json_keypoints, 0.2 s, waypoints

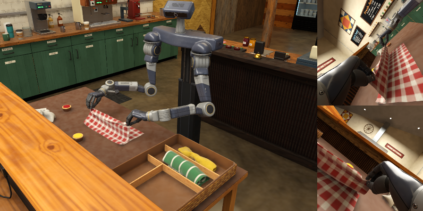R 564 -311 98, 65 17 -74, 71 18 68, 0, tips 15 44 122, 22 56 126, 3 54 125, -13 49 122, -27 51 110. L 540 54 112, 39 -50 -77, -21 77 -60, 0, tips 17 -41 125, 18 -55 127, 4 -48 126, -13 -47 122, -28 -49 109. Base. Camera 1497 1201 964, -65 -62 -44, -69 72 0
{"right": {"points": [485.3, -331.8, 186.2, 556.8, -313.3, 91.0, 571.0, -309.7, 104.5], "thumb": [14.7, 43.7, 122.4], "index": [21.9, 56.1, 126.0], "middle": [3.4, 53.8, 125.4], "ring": [-12.5, 48.8, 121.8], "little": [-27.4, 50.7, 109.6]}, "left": {"points": [493.5, 114.0, 205.5, 537.7, 61.7, 106.5, 541.9, 46.3, 118.5], "thumb": [16.7, -41.2, 125.3], "index": [18.4, -54.7, 126.6], "middle": [4.1, -47.8, 125.6], "ring": [-12.9, -47.4, 121.7], "little": [-27.6, -48.9, 108.7]}, "base": [0.0, 0.0, 0.000]}

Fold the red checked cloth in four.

{"right": {"points": [473.5, -332.0, 176.2, 544.3, -314.4, 80.4, 558.7, -310.9, 93.8], "thumb": [17.9, 66.5, 111.4], "index": [20.0, 39.9, 119.5], "middle": [4.7, 46.2, 122.0], "ring": [-12.6, 48.8, 121.8], "little": [-27.3, 50.6, 109.6]}, "left": {"points": [477.2, 111.0, 192.6, 524.3, 60.3, 94.1, 527.9, 44.6, 105.9], "thumb": [17.3, -67.3, 113.9], "index": [19.3, -37.7, 120.1], "middle": [4.9, -40.5, 122.3], "ring": [-12.8, -47.8, 121.6], "little": [-27.7, -48.9, 108.7]}}
